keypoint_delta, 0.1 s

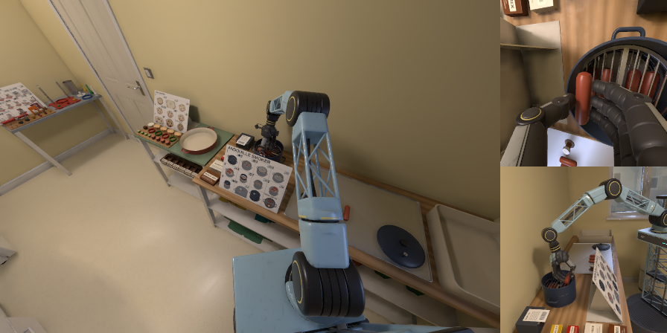R 102 771 854, -15 96 -25, 49 29 82, 24, tips 0 -25 176, 30 22 178, 0 22 178, -30 22 178. Base. Camera 933, 0 74 67, 100 0 0

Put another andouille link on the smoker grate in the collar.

R501522500506505513492496488t500507498i500497499m500497499r500496499 B500500500
